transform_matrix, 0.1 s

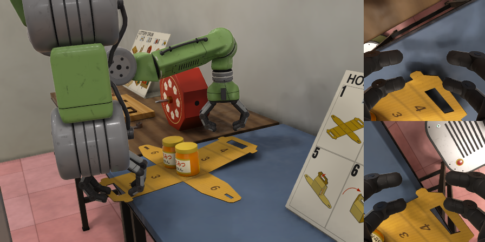R 169 -56 28, 15 -11 -98, -81 56 -18, 47, tips 18 -32 131, 18 31 131, -18 31 131, -18 -31 131. L 578 122 37, -1 0 -100, 82 -57 -1, 47, tips 19 32 131, 18 -32 131, -18 -31 131, -18 31 131. Base. Camera -110 -845 439, 47 83 -29, 86 -51 -8
right matrix: -0.568 -0.810 0.147 0.169 -0.823 0.558 -0.107 -0.056 0.004 -0.182 -0.983 0.028; gripper: 0.047; thumb: 0.018 -0.032 0.131; index: 0.018 0.031 0.131; middle: -0.018 0.031 0.131; ring: -0.018 -0.031 0.131
left matrix: 0.568 0.823 -0.010 0.578 0.823 -0.568 -0.001 0.122 -0.007 -0.008 -1.000 0.037; gripper: 0.047; thumb: 0.019 0.032 0.131; index: 0.018 -0.032 0.131; middle: -0.018 -0.031 0.131; ring: -0.018 0.031 0.131
base: 0.000 0.000 0.000

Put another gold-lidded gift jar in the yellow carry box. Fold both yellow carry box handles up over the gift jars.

right matrix: -0.561 -0.786 0.261 0.166 -0.828 0.533 -0.175 -0.057 -0.001 -0.314 -0.949 0.002; index: 0.018 0.032 0.131
left matrix: 0.560 0.828 -0.011 0.581 0.828 -0.560 0.000 0.123 -0.006 -0.009 -1.000 0.010; gripper: 0.048; middle: -0.018 -0.032 0.130
